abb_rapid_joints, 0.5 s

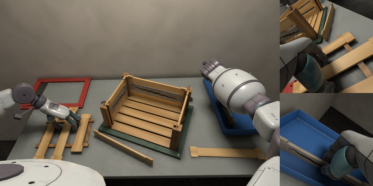R joints 131 34 -105 70 60 -89 109, 960 -340 43, 4 -2 -100, 35 -94 3, 3, tips 21 45 153, 30 68 155, 6 68 154. L joints -18 87 47 124 110 -57 -46, 528 375 26, 0 0 -100, -36 93 0, 58, tips 22 -19 153, 30 -97 154, 6 -97 154. Torso joints 284. Base. Camera 191 -175 764, 65 28 -71, 36 -93 -3
T_ROB_R: MoveAbsJ [130.8,34.1,-105.4,69.9,60.4,-89.3,108.5], vmax, fine, tool0;
T_ROB_R: g_MoveTo 2.7;
T_ROB_R: Set_thumb [21.4,44.9,153.4];
T_ROB_R: Set_index [29.6,67.5,155.0];
T_ROB_R: Set_middle [6.3,68.5,154.5];
T_ROB_L: MoveAbsJ [-18.2,86.9,46.8,123.7,110.3,-56.7,-46.0], vmax, fine, tool0;
T_ROB_L: g_MoveTo 57.5;
T_ROB_L: Set_thumb [21.7,-19.3,152.9];
T_ROB_L: Set_index [29.9,-97.1,154.4];
T_ROB_L: Set_middle [5.8,-97.2,154.4];
Set_torso [284.1];
Set_base [0.0,0.0,0.0];

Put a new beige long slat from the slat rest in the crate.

T_ROB_R: MoveAbsJ [130.8,34.1,-105.4,69.8,60.4,-89.2,108.4], vmax, fine, tool0;
T_ROB_R: g_MoveTo 4.6;
T_ROB_R: Set_thumb [21.5,43.8,153.4];
T_ROB_R: Set_index [29.7,68.7,155.1];
T_ROB_R: Set_middle [6.3,69.5,154.5];
T_ROB_L: g_MoveTo 46.4;
T_ROB_L: Set_thumb [21.7,-24.3,152.9];
T_ROB_L: Set_index [29.9,-90.3,154.5];
T_ROB_L: Set_middle [5.9,-90.3,154.4];
Set_base [-0.1,0.0,0.0];
